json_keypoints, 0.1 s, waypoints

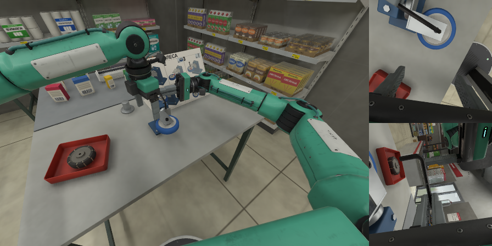R 651 -25 1072, -21 98 0, -2 0 100, 6. L 536 31 1080, 0 1 -100, -84 -54 0, 90. Base. Camera 137 -17 1373, 71 -15 -69, -20 -98 0
{"right": {"points": [676.3, -142.6, 1071.9, 651.2, -25.3, 1058.9, 650.8, -25.3, 1084.5]}, "left": {"points": [535.5, 29.8, 1199.5, 489.6, 0.7, 1079.3, 581.6, 60.3, 1079.7]}, "base": [0.0, 0.0, 0.000]}

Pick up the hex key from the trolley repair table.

{"right": {"points": [675.9, -140.8, 1042.2, 650.7, -23.4, 1032.5, 650.6, -23.5, 1052.5]}, "left": {"points": [535.7, 29.7, 1199.5, 489.9, 0.2, 1079.3, 581.6, 60.3, 1079.7]}, "base": [-0.4, -0.4, 0.000]}
